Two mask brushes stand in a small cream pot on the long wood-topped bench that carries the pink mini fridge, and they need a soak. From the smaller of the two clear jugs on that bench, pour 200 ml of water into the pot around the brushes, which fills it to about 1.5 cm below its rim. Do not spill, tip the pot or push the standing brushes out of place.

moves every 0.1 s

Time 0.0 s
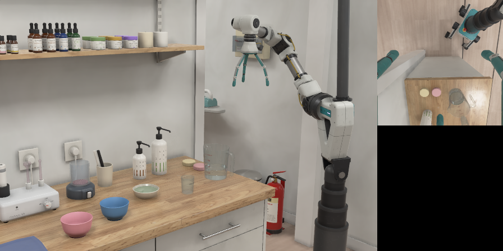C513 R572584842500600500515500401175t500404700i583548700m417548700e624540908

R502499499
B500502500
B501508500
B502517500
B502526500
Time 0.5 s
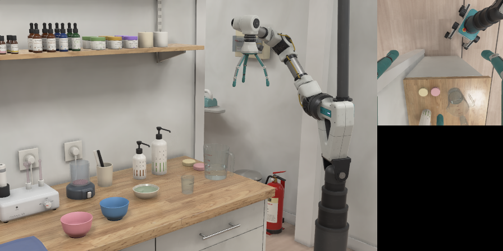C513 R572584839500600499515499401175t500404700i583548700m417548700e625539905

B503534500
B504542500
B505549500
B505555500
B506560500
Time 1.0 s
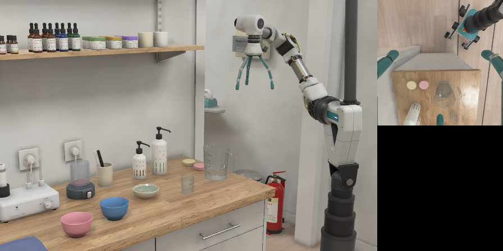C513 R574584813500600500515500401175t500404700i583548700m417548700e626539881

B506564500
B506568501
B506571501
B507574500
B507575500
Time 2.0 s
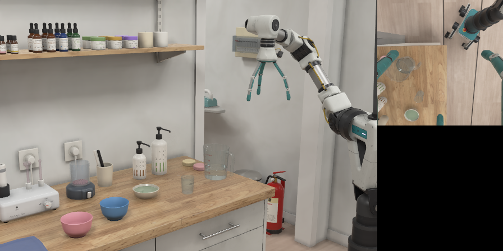C513 R578584740500600500516500401175t500404700i583548700m417548700e630540810

B506557500
B505551500
B504544500
B503537500
B503529500
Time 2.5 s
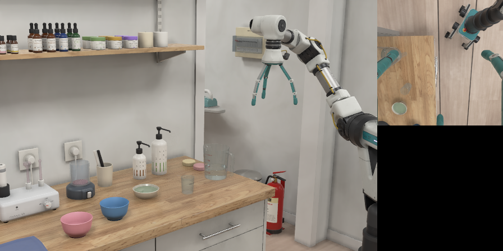C513 R580584716500600500516500401175t500404700i583548700m417548700e632540785

B502521500
B501512500
B501505500
B505503500
B512506500
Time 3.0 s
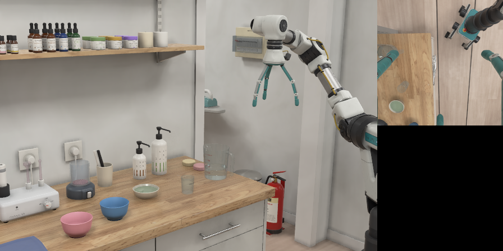C513 R579584712500600500516500401175t500404700i583548700m417548700e632540779

B520512501
B527517501
B533522501
B539525501
B545528501
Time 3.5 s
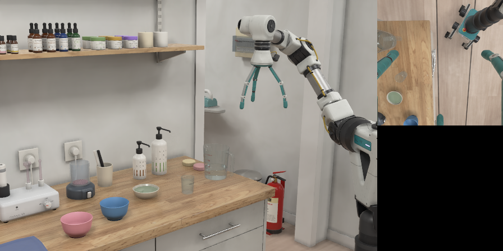C513 R567584700500600500516500401175t500404700i583548700m417548700e618539765

B551530501
B555532501
B558534502
B561537502
B563538502
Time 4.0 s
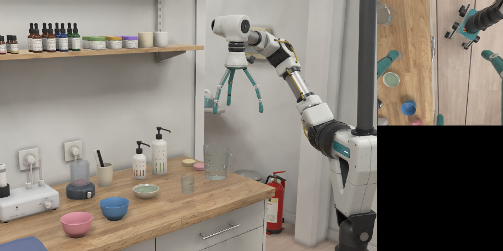C513 R538584675500600500517500401175t500404700i583548700m417548700e592539744

B563539501
B563539502
B563539502
B561537502
B558535501
